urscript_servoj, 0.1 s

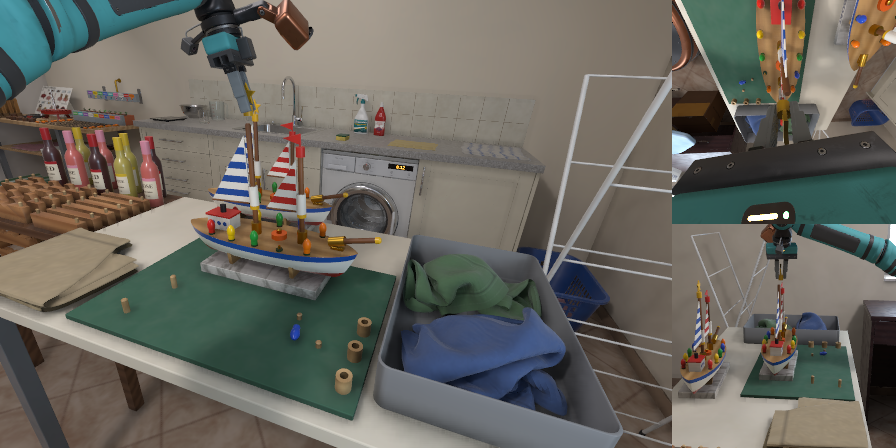R joints -11 23 48 -18 107 78, 841 87 397, 8 -28 -96, 95 30 -1, 18. Base. Camera 276 -338 443, 86 33 -40, 38 -92 5
servoj([-0.1939, 0.3945, 0.8373, -0.3105, 1.8680, 1.3632])
rq_move(214)
set_base([0.000, 0.000, 0.0000])

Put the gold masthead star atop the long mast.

servoj([-0.2031, 0.4053, 0.8366, -0.3112, 1.8619, 1.3742])
rq_move(255)
set_base([0.000, 0.000, 0.0001])
